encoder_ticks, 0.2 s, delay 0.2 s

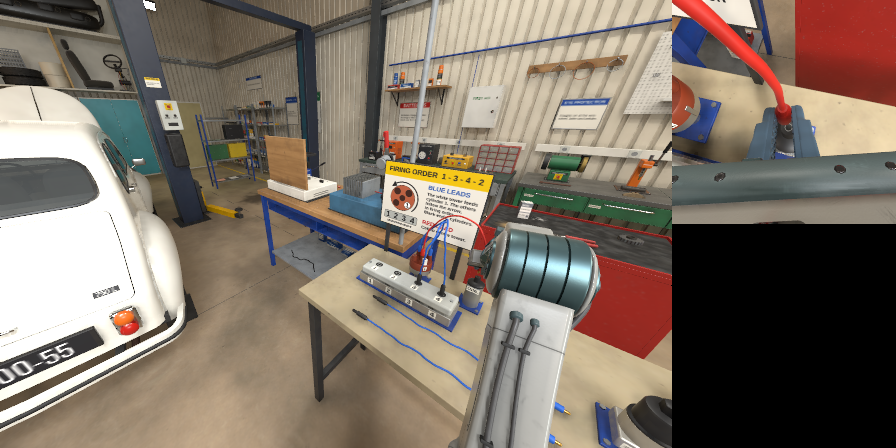R joints 33 30 -4 90 27 18 -31, 643 -388 177, 63 -32 -71, -46 -89 0, 14. Torso joints 432. Base. Camera 15 146 655, 90 -3 -43, -4 -100 0
2419,2385,2000,3070,2359,2250,1695,14,432,0,0,2048

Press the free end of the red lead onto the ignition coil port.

2432,2385,2014,3083,2366,2236,1682,0,432,0,0,2048
